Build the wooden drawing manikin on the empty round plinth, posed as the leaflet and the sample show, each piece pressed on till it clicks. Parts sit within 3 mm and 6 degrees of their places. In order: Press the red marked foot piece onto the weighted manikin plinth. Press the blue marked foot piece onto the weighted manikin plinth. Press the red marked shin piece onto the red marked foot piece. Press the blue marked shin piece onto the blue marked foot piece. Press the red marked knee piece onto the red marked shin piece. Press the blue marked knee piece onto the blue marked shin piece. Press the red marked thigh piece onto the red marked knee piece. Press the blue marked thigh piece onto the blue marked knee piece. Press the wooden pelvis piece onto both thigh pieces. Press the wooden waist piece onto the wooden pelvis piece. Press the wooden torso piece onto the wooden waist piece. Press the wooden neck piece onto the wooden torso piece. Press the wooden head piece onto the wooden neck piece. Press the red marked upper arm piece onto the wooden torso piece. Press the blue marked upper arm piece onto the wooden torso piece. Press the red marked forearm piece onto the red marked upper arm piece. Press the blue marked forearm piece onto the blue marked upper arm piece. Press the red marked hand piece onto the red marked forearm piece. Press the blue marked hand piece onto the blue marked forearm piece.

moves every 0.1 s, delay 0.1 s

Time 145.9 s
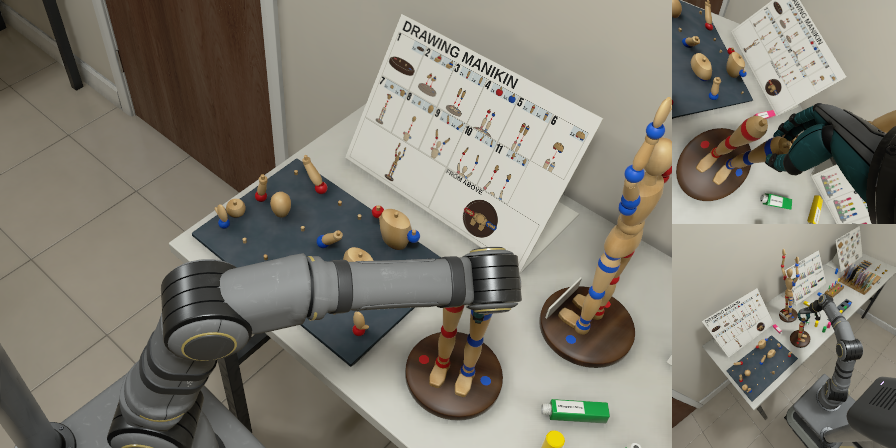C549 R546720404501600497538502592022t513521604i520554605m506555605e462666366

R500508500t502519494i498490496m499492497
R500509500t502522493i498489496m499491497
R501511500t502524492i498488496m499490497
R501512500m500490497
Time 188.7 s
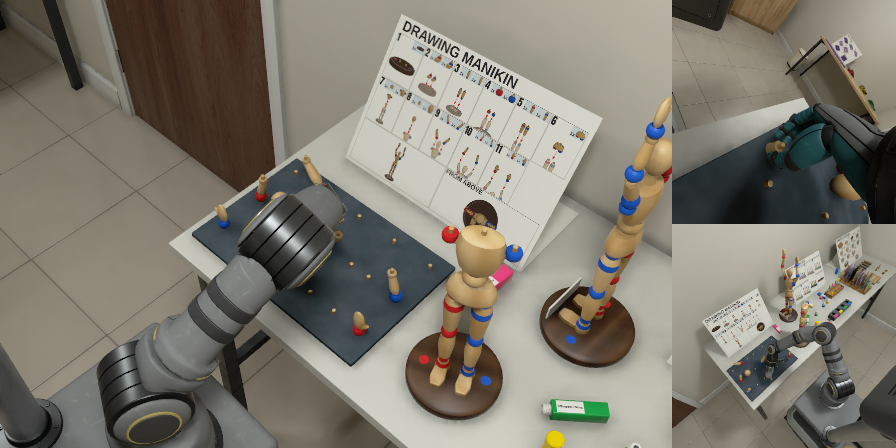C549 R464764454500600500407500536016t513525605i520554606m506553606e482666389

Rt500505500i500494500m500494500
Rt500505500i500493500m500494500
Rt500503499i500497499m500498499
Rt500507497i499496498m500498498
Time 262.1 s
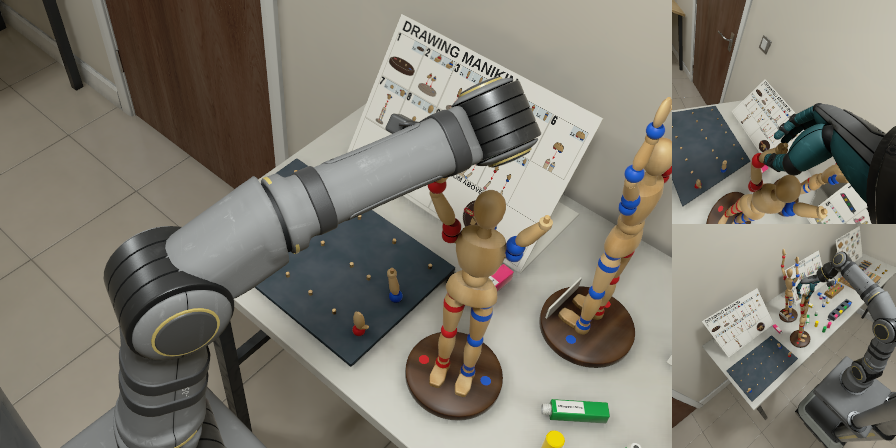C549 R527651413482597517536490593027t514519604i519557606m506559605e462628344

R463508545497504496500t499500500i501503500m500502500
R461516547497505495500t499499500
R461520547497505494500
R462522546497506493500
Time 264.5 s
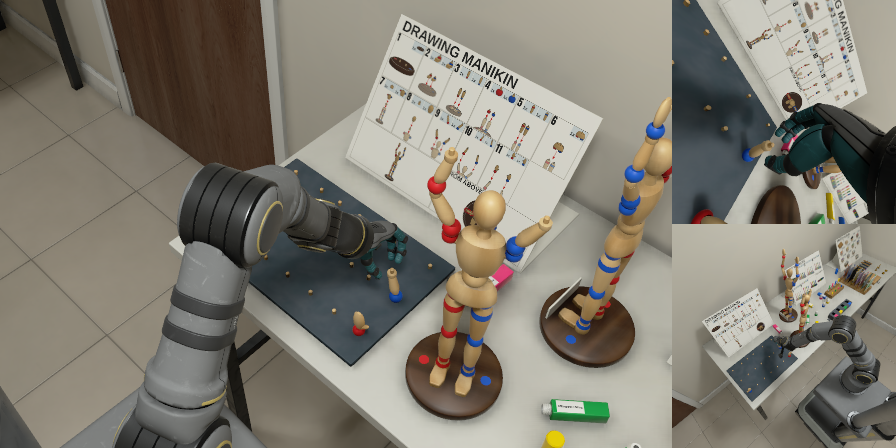C549 R516747442524596489567492574030t513518604i520560606m506561605e471644379

hold
hold
hold
R503508500501500499500
R506517501502500499500
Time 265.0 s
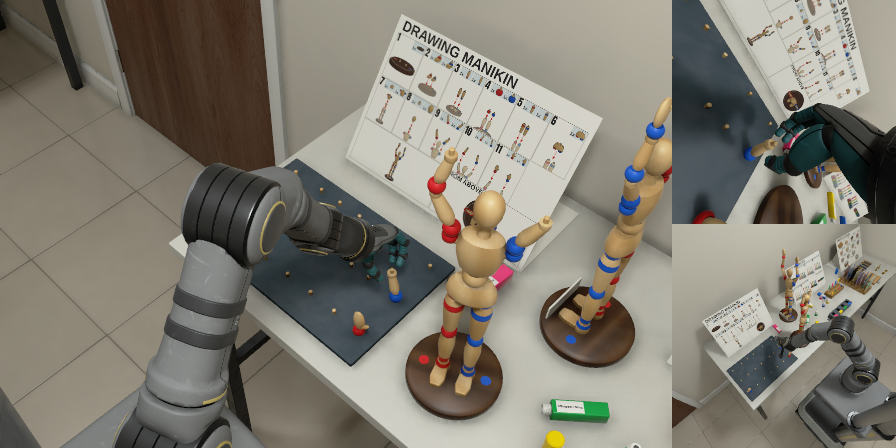C549 R516748442524596489567492574030t513518604i520560606m506561605e471644379

R509528500
R511532498t500503500i500497500m500497500
R509530497i499497499m499498499
R507523498t500506499i499496499m499497499
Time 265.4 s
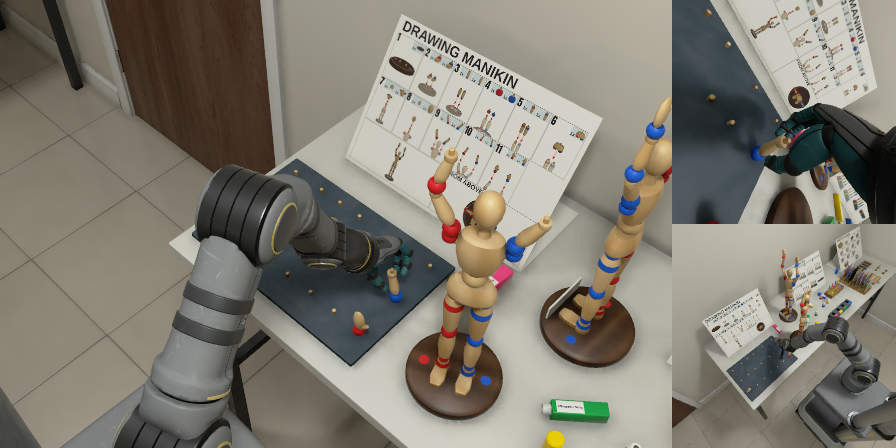C549 R519758442525596490567490573027t513519604i520559606m506559605e475651384

R504513499t500501500i500498500m500499500
Rt500504499i500498500m500498500
Rt500499501i500501501m500499501
Rt500502500i500499500m500499500
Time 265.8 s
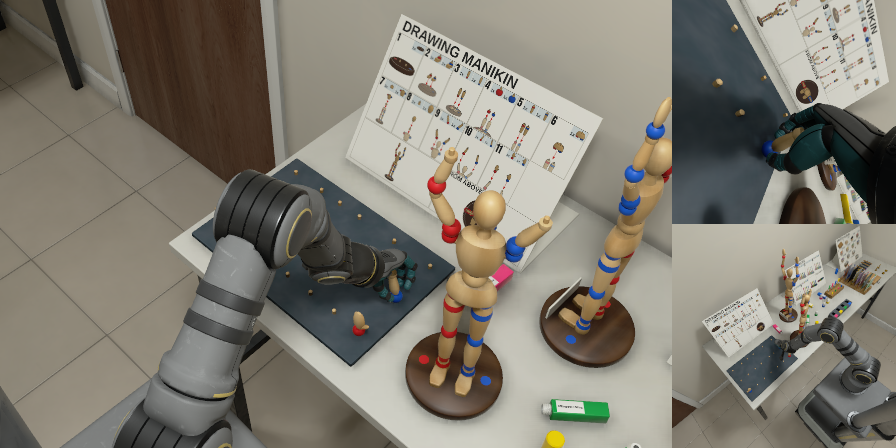C549 R521763442525596490567490573021t513523604i520556605m505557605e477653386

Rt500500501i500498500m500499500
Rt500504500i500494500m500495500
Rt500504500
Rt500505500i500495500m500495500
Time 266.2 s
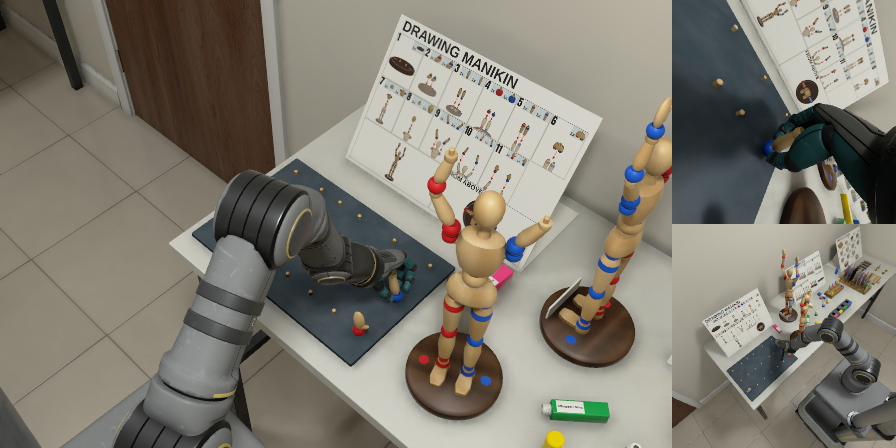C549 R521763442525596490567490573016t513525605i520552606m505553605e477653386

Rt500499500i500494500m500495500
Rt500499500i500494500m500495500
Ri500499500m500495500
Rm500495500
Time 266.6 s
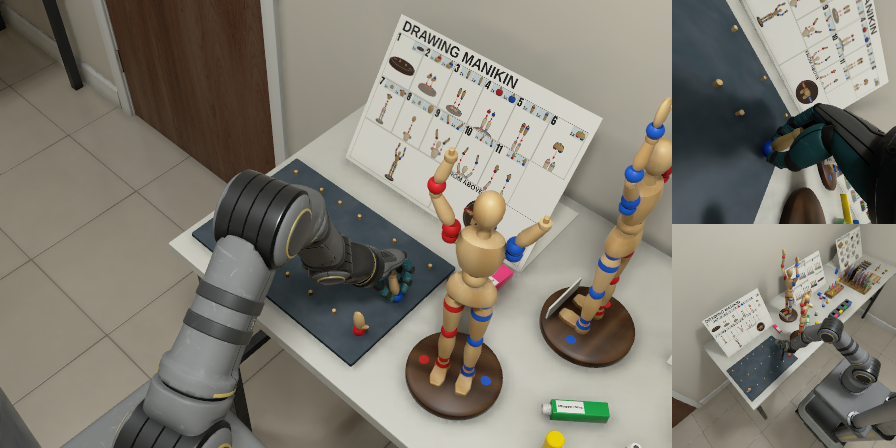C549 R521762442525596490567490573012t512524605i520549606m505548605e477653386

Rm500495500
Rt500504499i500496499m500499499
Rt501508498i499494498m500498498
R500499499
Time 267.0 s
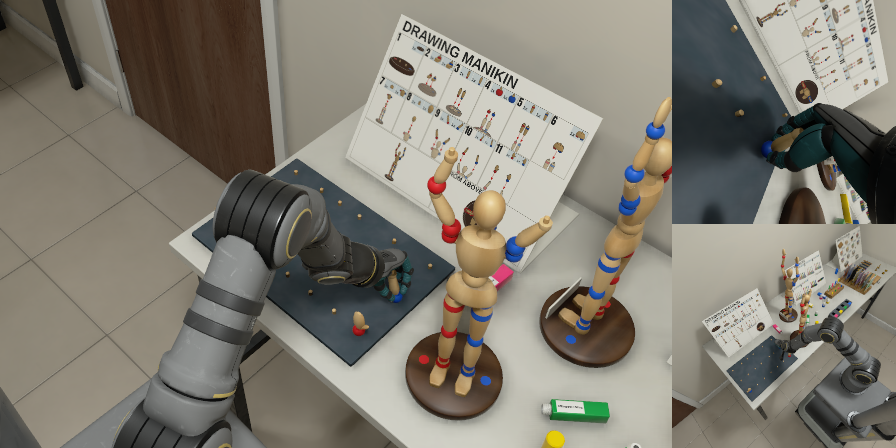C549 R521762442525596490567490573009t512525605i520548606m505546605e477653386

R500489499t501505499i499496499m500499499
R500477499
R501461500500499500500
R501449500500498500500
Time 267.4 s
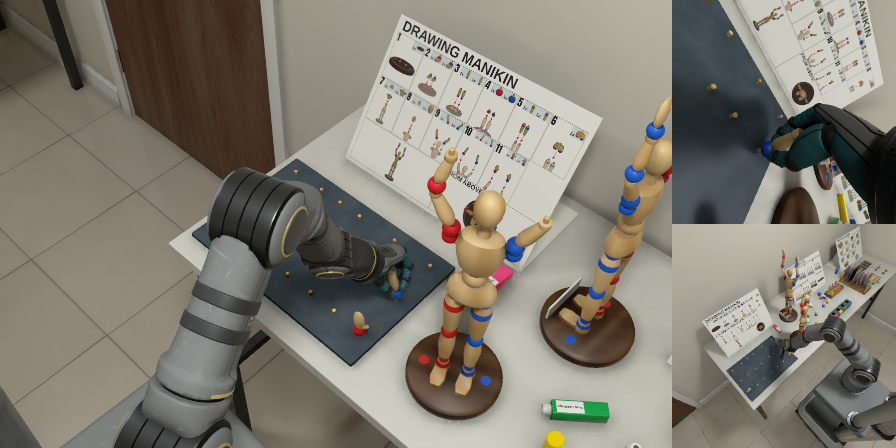C549 R521755442525596490567490574008t512526604i520548606m505545604e475649382

R501441499500497500500
R501438499500497500500
R500437499500496500500
R500437500500496500500
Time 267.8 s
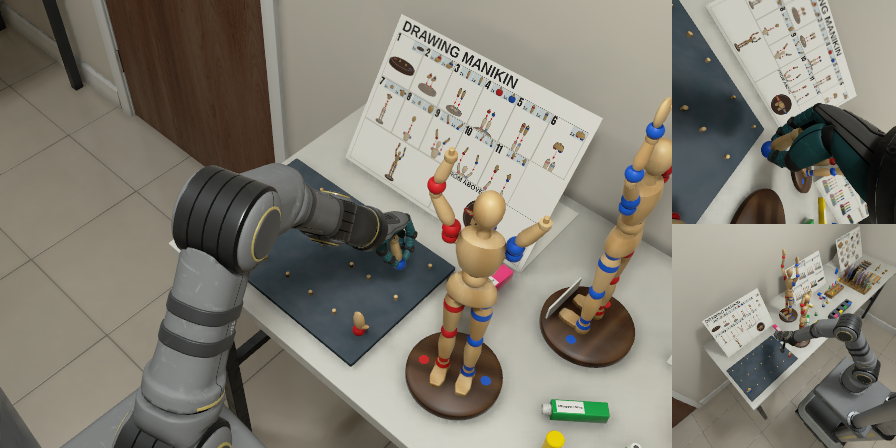C549 R520733442526596492564489576008t512526604i520548606m505545604e469638371

R501437499500495500500
R501438499500495500500t501505499i499495498m500499500
R501438499500495500500t501506499
R500438499499495500500
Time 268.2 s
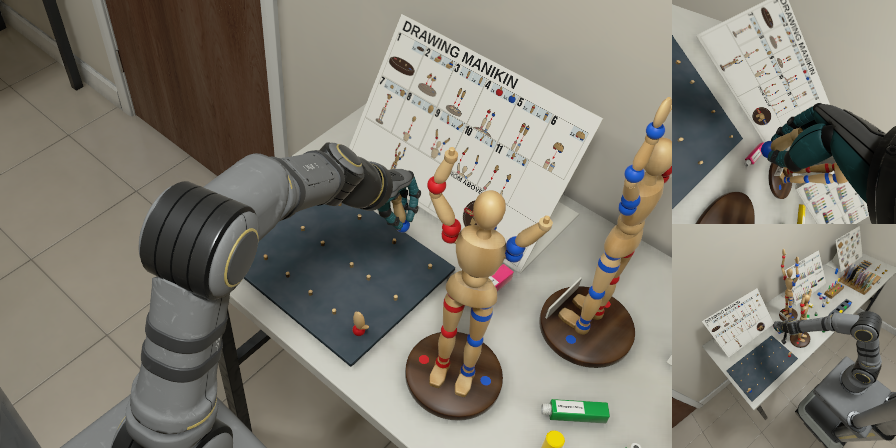C549 R521710441527596494559489580008t512526604i520547606m505545604e465631359

R500437500499495500500t501505499
R500437500499495501500t501504499i499496499
R501437499500495501500
R501438498500494500500
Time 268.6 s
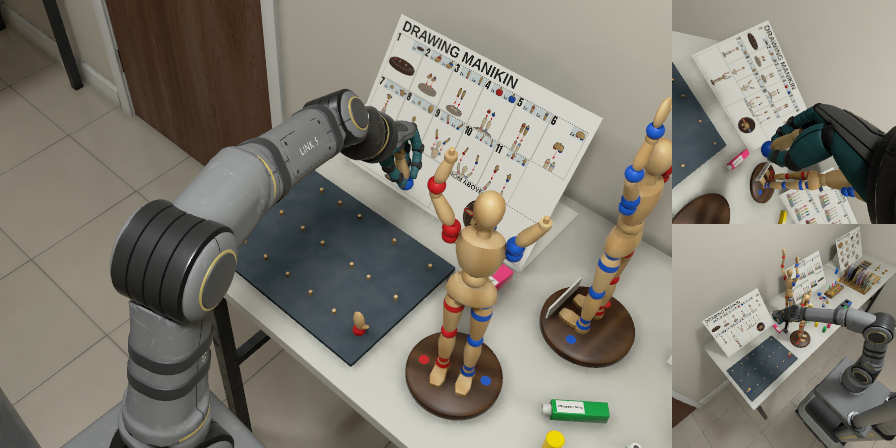C549 R520687441527596495554489583008t512526605i521548606m505545605e461629352

R504439495500494500500
R508440490500495500500
R517445481500495500500
R525452472500495500500
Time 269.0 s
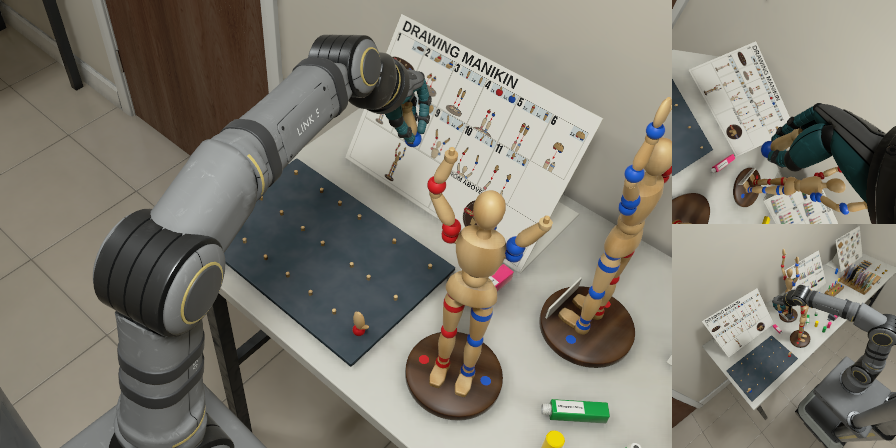C549 R523665438527596497548489587008t512526605i520548606m505545605e459628349

R532465464500495500500
R537475458500495500500
R540485454499495500500
R542490453499496500500t502505498i499495498
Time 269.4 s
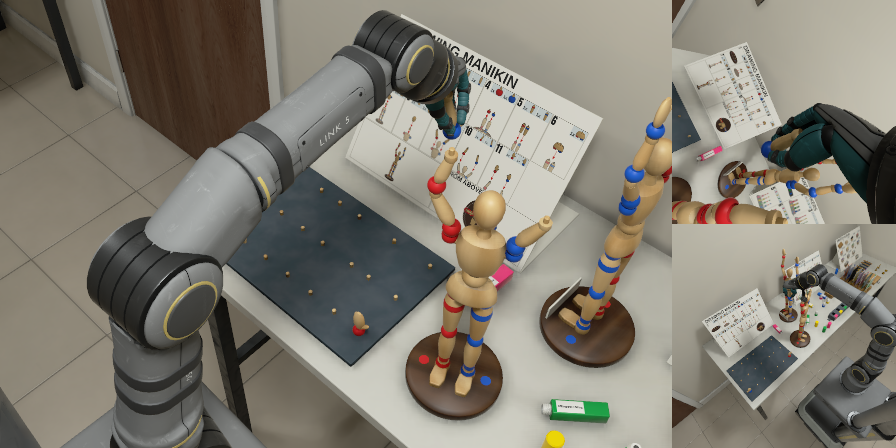C549 R535655424527596499542489590008t512526605i520548606m505545605e459628346

R542495452500496500500t502506498m500499499
R542498452500496500500
R540503454500497500500
R536509459499497500500
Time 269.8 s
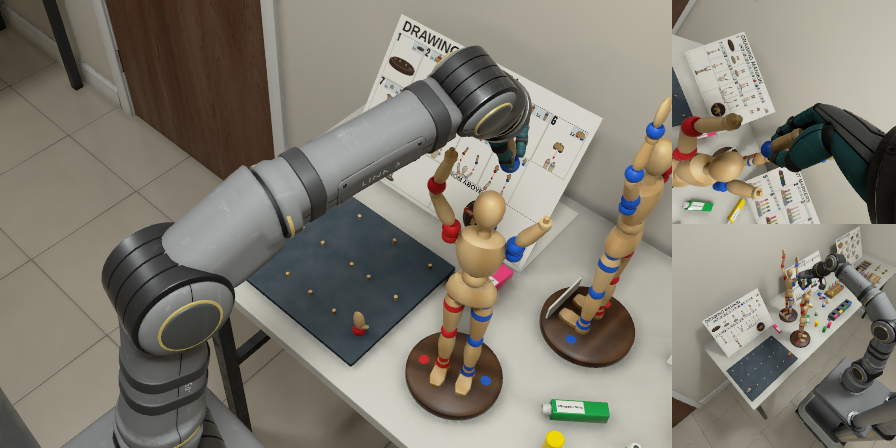C549 R550654406527596500538489592007t513526604i521547606m505544604e463628345

R526516471
R515519483
R506515494
R502507498500500500500t501504500i499496499
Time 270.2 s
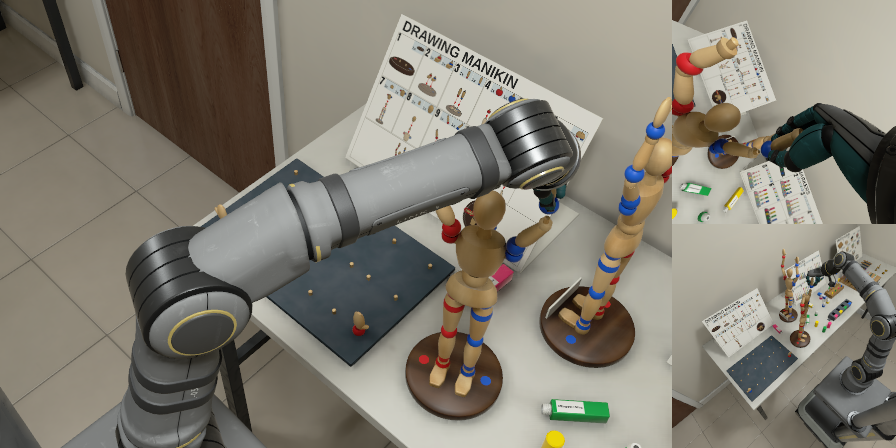C549 R557659398527596500536490593007t513526604i521547606m505544604e466629344

hold
hold
hold
hold
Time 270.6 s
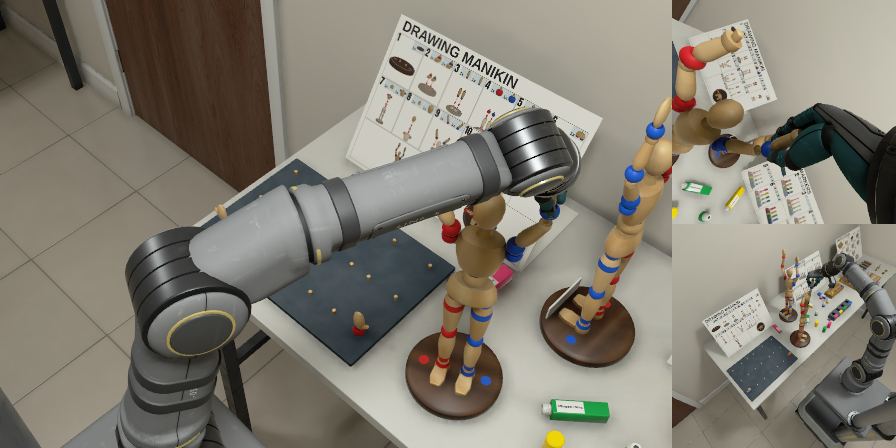C549 R557660398527596500536490593008t513526605i521548606m505544604e466629344

hold
hold
R500500501
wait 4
R502501501498504501500t502505498m500500501
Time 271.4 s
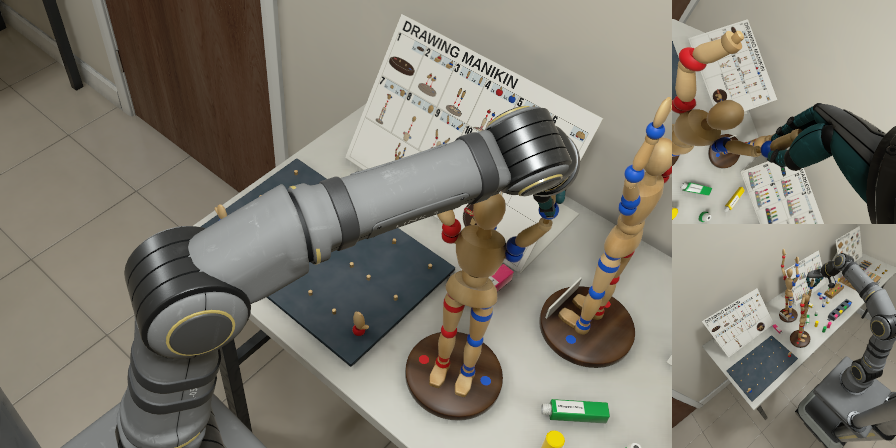C549 R557660399527596500536490593008t513526605i521548606m505544604e466629344

R503502502497507503500
R503504503497507503500
R501505502
R500506501
